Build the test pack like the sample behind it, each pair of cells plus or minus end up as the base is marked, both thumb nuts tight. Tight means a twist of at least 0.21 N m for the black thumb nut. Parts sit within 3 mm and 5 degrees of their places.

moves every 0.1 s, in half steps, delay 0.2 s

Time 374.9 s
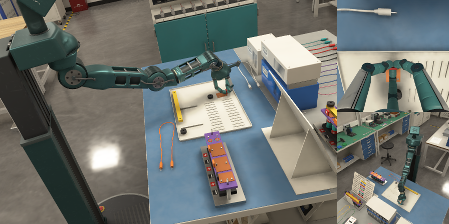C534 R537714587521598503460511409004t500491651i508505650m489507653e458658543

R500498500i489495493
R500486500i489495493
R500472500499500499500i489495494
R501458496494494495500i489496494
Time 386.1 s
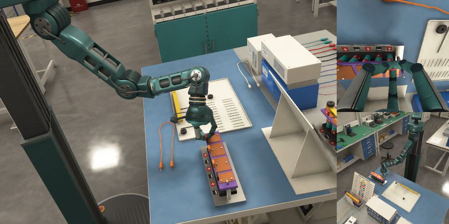C534 R501693479508599509540488591002t500493650i506504649m488507653e439638501

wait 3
R500500500
R500502500t500507496
Rt500503498i495497497m513492492
Rt500494501i504502501m503498497
Rt500488502i510506503m496502499
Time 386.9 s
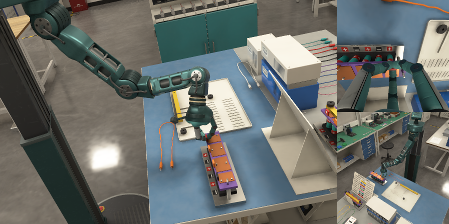C534 R501693479508599509540488591002t500493650i506504649m488507653e439638501

Rt500488502i511506503m495503499
Rt500491502i510506503m495503500
Rt500497501i504502501m497502500
hold
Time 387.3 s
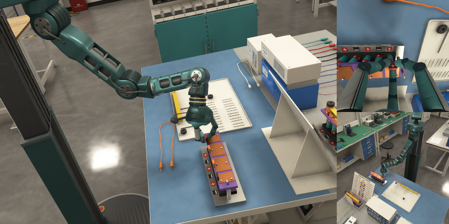C534 R502693479508599509540488591018t500482652i514508652m485508652e439638501

Rt500501500i499499500
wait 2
R500484500
R501468501501500499500
R511456502501504493500
